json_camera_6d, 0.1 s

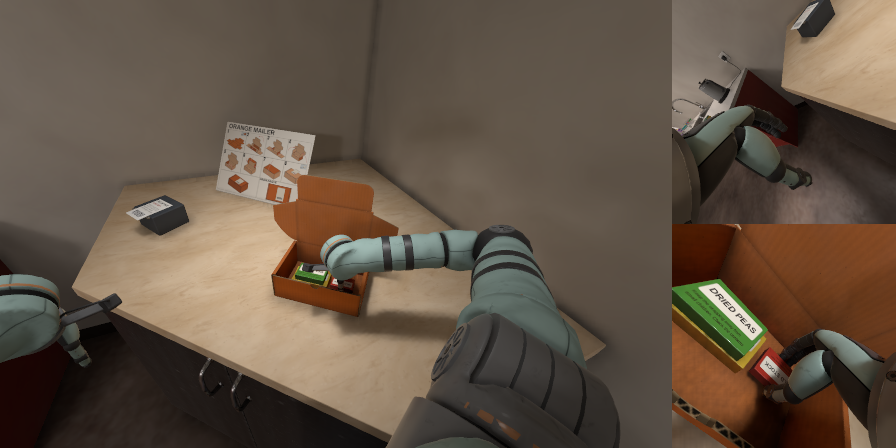R 20 159 708, -4 83 56, 26 -53 80, 35, tips 12 14 105, 18 62 106, 3 62 106. L -437 207 437, -4 83 56, 81 35 -46, 64, tips 13 -1 105, 18 -78 105, 3 -78 105. Base. Head -48 32. Camera 557, 4 -82 -57
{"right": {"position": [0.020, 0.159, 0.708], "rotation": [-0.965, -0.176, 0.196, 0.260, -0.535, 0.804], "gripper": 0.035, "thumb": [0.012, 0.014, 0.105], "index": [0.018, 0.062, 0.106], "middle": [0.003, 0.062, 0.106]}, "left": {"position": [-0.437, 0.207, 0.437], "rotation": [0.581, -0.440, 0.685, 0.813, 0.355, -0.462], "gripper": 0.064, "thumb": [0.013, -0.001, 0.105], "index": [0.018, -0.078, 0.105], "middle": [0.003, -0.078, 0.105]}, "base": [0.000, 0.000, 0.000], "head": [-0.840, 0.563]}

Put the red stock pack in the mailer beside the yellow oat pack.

{"right": {"position": [0.019, 0.166, 0.714], "rotation": [-0.965, -0.178, 0.193, 0.260, -0.536, 0.803], "gripper": 0.020, "thumb": [0.013, 0.026, 0.103], "index": [0.018, 0.054, 0.104], "middle": [0.003, 0.056, 0.104]}, "left": {"position": [-0.438, 0.207, 0.437], "rotation": [0.581, -0.440, 0.685, 0.813, 0.355, -0.462], "gripper": 0.064, "thumb": [0.013, -0.001, 0.105], "index": [0.018, -0.078, 0.105], "middle": [0.003, -0.078, 0.105]}, "base": [0.000, 0.000, 0.000], "head": [-0.840, 0.563]}
